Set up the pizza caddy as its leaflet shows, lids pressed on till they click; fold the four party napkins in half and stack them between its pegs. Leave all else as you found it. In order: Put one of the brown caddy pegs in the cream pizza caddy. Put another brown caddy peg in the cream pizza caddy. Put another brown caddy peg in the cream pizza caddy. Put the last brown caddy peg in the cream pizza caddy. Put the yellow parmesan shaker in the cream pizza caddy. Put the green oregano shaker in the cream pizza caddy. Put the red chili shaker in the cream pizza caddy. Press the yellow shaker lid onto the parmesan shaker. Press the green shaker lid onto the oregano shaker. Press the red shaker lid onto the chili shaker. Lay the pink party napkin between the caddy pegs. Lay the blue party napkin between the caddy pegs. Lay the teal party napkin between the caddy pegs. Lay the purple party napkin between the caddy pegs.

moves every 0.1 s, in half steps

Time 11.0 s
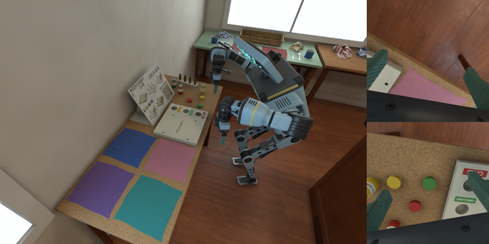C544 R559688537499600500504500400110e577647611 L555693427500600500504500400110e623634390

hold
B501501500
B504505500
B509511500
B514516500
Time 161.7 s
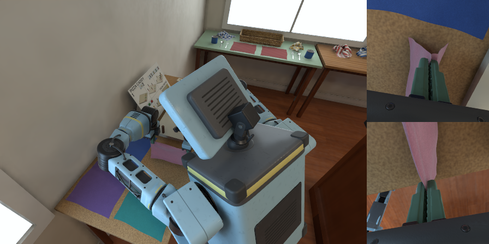C544 R512705405500600500533500594002e571634452 L460707425500600500533500594002e437640353

R500432500e512464499 L502432499
R498430501e510464497 L500430500
R498436501e509466496 L498436501e502484499
R500442500e509472496 L498444501e504478499
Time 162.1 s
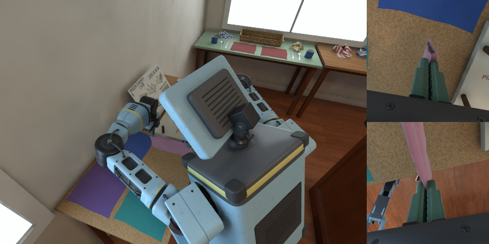C544 R512692405500600500533500595002e573627451 L461693425500600500533500594002e437634352

R499452498e506474495 L500454500e506470498
R499462498 L500460500
R498474501 L500474500
R498484501 L500482500
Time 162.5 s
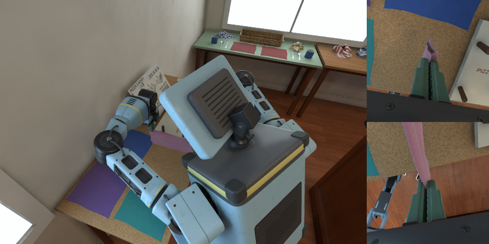C544 R512682405500600501533499595002e574622450 L461683425500600500533500594002e438629351

R500492500498500501500
hold
R500500500
hold
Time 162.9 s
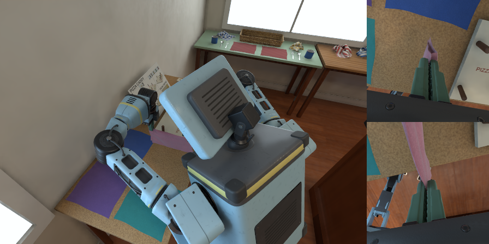C544 R512681405500600500533500595002e575622450 L461682425500600500533500594002e438628351

hold
hold
B502497500
B507492500
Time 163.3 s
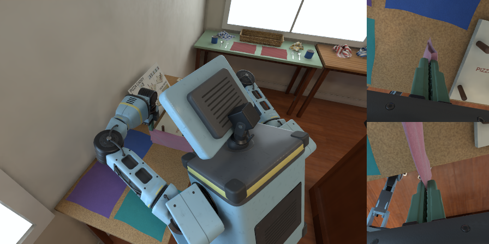C544 R512681405500600500533500595002e575622451 L461682425500600500533500594002e438628352

B512487500
B516482500
B520477500
L501500502 B523473500
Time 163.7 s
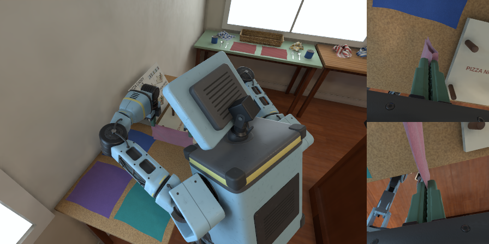C544 R514681415500600500533500595002e577622461 L463682435500600500533500594002e441628362

B526470499
B528467499
B530465500
B531465500
